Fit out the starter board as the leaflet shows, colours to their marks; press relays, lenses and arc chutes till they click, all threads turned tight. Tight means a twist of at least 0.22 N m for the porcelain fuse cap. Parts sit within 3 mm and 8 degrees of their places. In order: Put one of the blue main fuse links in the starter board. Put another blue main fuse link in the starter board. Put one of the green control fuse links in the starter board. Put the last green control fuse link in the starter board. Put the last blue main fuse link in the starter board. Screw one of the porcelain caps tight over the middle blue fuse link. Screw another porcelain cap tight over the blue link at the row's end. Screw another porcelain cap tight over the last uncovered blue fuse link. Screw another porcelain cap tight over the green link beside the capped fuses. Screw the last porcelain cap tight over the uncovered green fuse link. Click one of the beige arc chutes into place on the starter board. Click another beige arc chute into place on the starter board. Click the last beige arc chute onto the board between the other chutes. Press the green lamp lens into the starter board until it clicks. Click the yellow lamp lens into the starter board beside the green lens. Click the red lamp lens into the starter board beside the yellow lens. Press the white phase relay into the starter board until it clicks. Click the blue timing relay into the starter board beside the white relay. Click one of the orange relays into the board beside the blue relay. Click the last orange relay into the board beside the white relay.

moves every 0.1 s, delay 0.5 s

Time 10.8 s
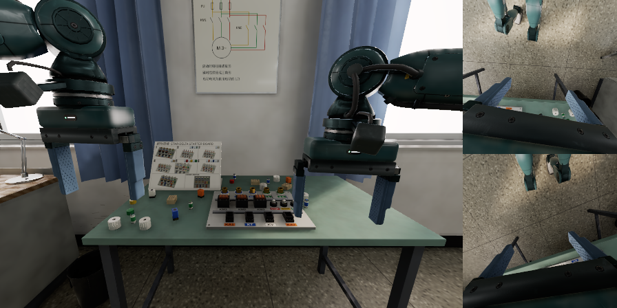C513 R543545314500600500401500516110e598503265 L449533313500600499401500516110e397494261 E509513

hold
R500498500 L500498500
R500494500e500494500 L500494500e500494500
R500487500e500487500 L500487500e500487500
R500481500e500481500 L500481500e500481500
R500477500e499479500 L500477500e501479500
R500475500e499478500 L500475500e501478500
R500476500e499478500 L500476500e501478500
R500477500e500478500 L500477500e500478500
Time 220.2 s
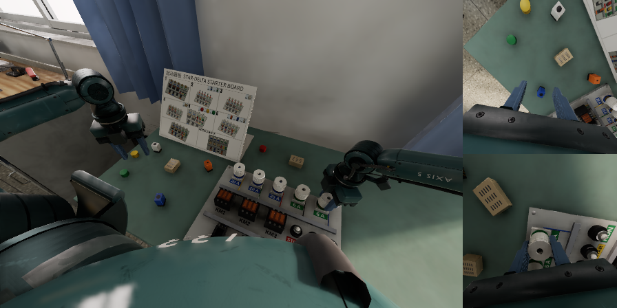C547 R575630314500600500486500401038e614541259 L426600339500600500596500526052e376548282 E525547

R500500500500500500510
hold
hold
hold
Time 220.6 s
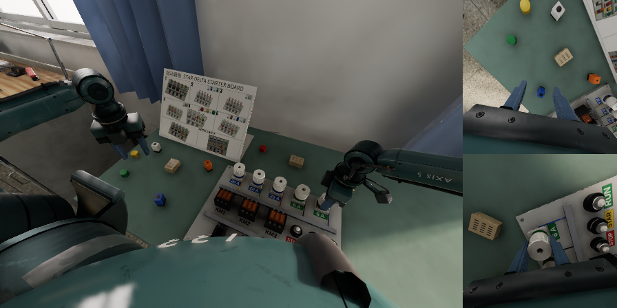C547 R575630314500600500446500416038e614541259 L426600339500600500596500526052e376548282 E525547

R500500500500487500500
R500501500500464500500
R500502500500447500500
R501501500500441500500
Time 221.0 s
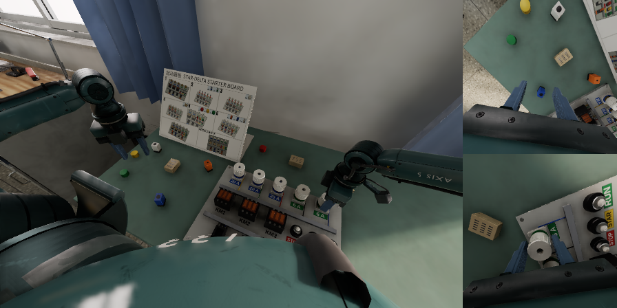C547 R575630314500600500446500416048e614541259 L426600339500600500596500526052e376548282 E525547

R501500500500441500500e500498500
R500500500500440500500
R499500500500439500500
R500500500500439500500
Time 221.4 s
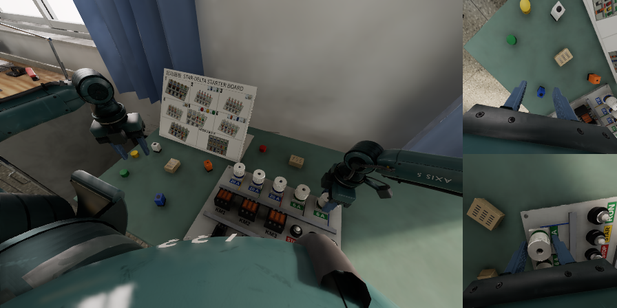C547 R575630314500600500476500403048e614541259 L426600339500600500596500526052e376548282 E525547

R500500500500440500500e500497500
R500500500500440500500
R500500501500441500500
R500500500500441500500
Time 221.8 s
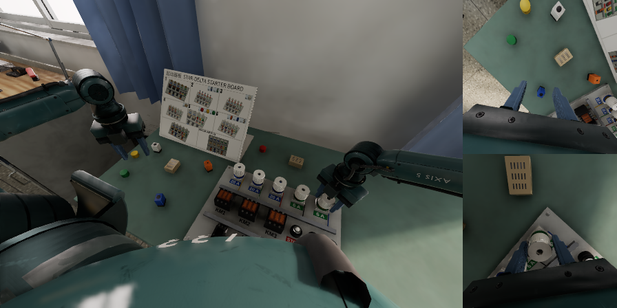C547 R575631314500600500558500418048e614542259 L426600339500600500596500526052e376548282 E525547

R500500500500440500500
R500500500500440500500e501497499
R500500500500440500500
R500500500500439500500
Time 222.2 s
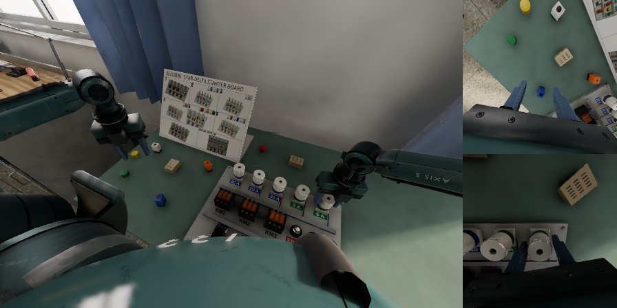C547 R575631314500600500600500491048e613541259 L426601339500600500596500526052e376548282 E525547

R500500500500453500460
R500500500500476500460
R500500500500493500460
R500500500500499500490
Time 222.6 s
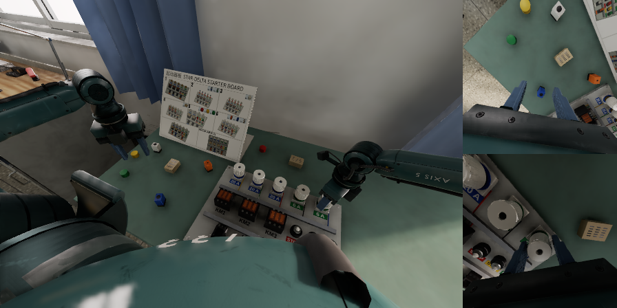C547 R575630314500600500572500569048e613541259 L426600339500600500596500526052e376548282 E525547

R500500500500513500490
R500500500500535500490e500497500
R500500500500552500500
R500500500500557500500
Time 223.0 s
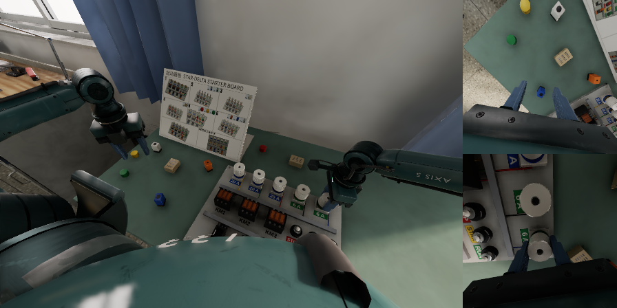C547 R575630314500600500526500597039e613541259 L426600339500600500596500526052e376548282 E525547

R500500500500557500500
R500500500500557500500e500499500
R500500500501558500500
R500500500501558500500
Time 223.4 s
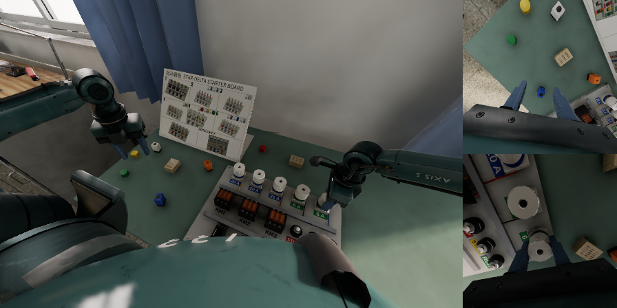C547 R575631314500600500555500584039e613541259 L426600339500600500596500526052e376548282 E525547

R500500500501558500500
R500500500501558500500e501499499
R500500500500557500500
R500500500500557500500
